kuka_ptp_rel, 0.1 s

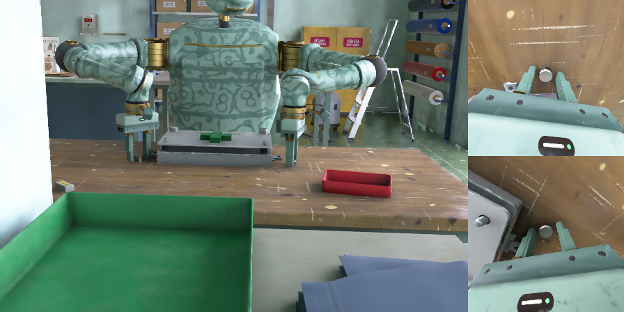R joints 106 47 -101 108 -121 96 -12, 505 -214 17, -1 0 -100, 70 -71 0, 42. L joints 100 48 -94 109 115 -101 -12, 504 219 16, 1 0 -100, 97 -26 0, 42. Torso joints 202. Base. Camera 1954 113 377, -97 -4 -24, -4 100 2

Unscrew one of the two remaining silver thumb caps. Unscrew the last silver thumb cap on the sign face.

R: PTP_REL {A1 0.47, A2 0.20, A3 0.57, A4 0.25, A5 0.15, A6 1.01, A7 2.53}
L: PTP_REL {A1 0.48, A2 0.13, A3 0.61, A4 0.26, A5 1.12, A6 -1.09, A7 -3.48}
